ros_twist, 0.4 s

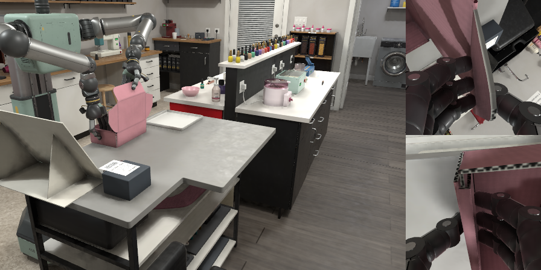R 490 -153 43, 17 0 -99, 0 100 0, 4, tips 0 -13 144, 23 8 146, 0 9 146, -23 9 146. L 568 -14 238, 47 -70 -54, 76 1 65, 0, tips 0 10 144, 23 -9 147, 0 -5 145, -23 -2 146. Base. Camera 1508 -1204 588, -41 84 -36, 90 44 1

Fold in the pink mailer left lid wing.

right_twist: {linear: {x: 0.000, y: 0.000, z: 0.000}, angular: {x: 0.00, y: 0.00, z: 0.00}}
right_gripper: {position: 0.000}
right_thumb: {thumb_x: 0.000, thumb_y: 0.000, thumb_z: 0.000}
right_index: {index_x: 0.000, index_y: 0.000, index_z: 0.000}
right_middle: {middle_x: 0.000, middle_y: 0.000, middle_z: 0.000}
right_ring: {ring_x: 0.000, ring_y: 0.000, ring_z: 0.000}
left_twist: {linear: {x: -0.018, y: -0.001, z: -0.019}, angular: {x: 0.00, y: -0.70, z: 0.00}}
left_gripper: {position: 0.000}
left_thumb: {thumb_x: 0.000, thumb_y: 0.000, thumb_z: 0.000}
left_index: {index_x: 0.000, index_y: 0.000, index_z: 0.000}
left_middle: {middle_x: 0.000, middle_y: 0.000, middle_z: 0.000}
left_ring: {ring_x: 0.000, ring_y: 0.000, ring_z: 0.000}
cmd_vel: {linear: {x: 0.000, y: 0.000}, angular: {z: 0.000}}
